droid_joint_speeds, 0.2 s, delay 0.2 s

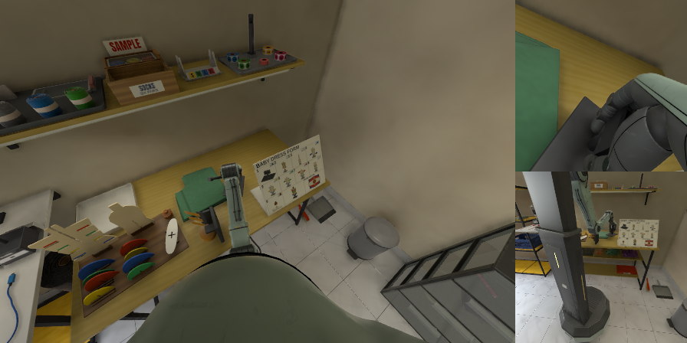R joints -2 20 90 -5 -75 9, 711 24 899, -2 1 -100, 99 -13 -2, 36, tips 19 29 147, 30 79 149, 8 91 149, -13 51 67. Torso joints 702. Base. Head -10 49. Camera 110 -13 1678, 64 -11 -76, -17 -99 0

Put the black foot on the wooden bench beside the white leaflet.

[0.16, -0.24, 0.34, 0.39, -0.12, -0.57, 0.82, 0.000, 0.000, 0.000, 0.000, 0.000, 0.000, 0.000, 0.000, 0.000, 0.000, 0.000, 0.000, 0.000, 0.000, 0.000, 0.00, 0.00, 0.00]
